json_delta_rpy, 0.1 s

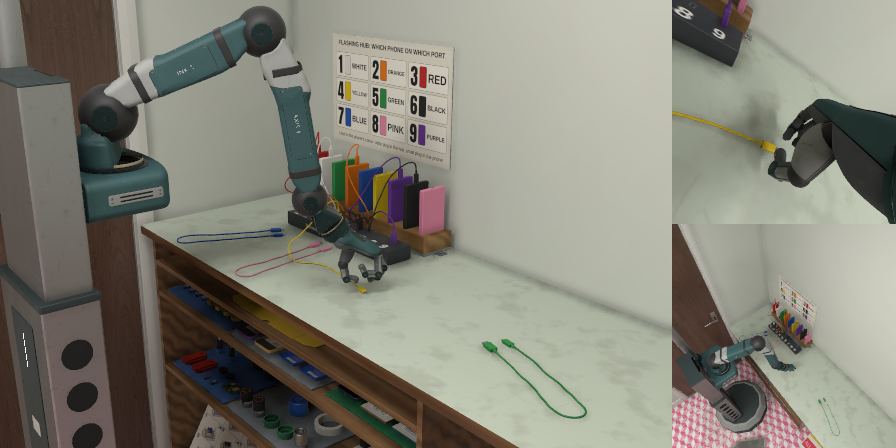R 508 -242 23, 1 -1 -100, 87 -50 1, 8, tips 17 30 106, 18 64 108, 7 44 74. Base. Camera -550 -1573 732, 56 76 -32, 80 -60 -1

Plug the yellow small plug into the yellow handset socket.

{"arm": {"position": {"x": 1.5, "y": 2.3, "z": -6.2}, "rotation": {"roll": 0.3, "pitch": 0.7, "yaw": 0.3}}}
